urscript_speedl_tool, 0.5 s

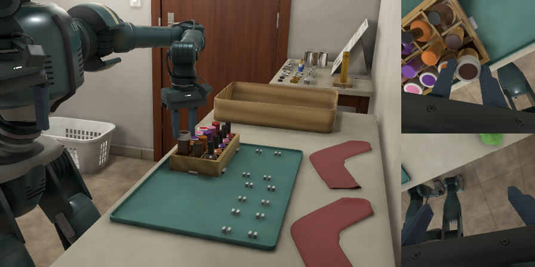R -289 251 695, 0 100 0, -46 0 -89, 110. L -37 413 1171, 1 100 0, -89 0 -46, 35. Base. Camera 520, 1 33 94, 100 -2 0

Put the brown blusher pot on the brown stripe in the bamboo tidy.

speedl(in_tool([0.000, 0.000, 0.000, 0.00, 0.00, 0.00]), a=5) # right
rq_move(0) # right
speedl(in_tool([0.001, -0.001, 0.035, -0.01, 0.02, 0.00]), a=5) # left
rq_move(188) # left
set_base([0.000, 0.000, 0.000])
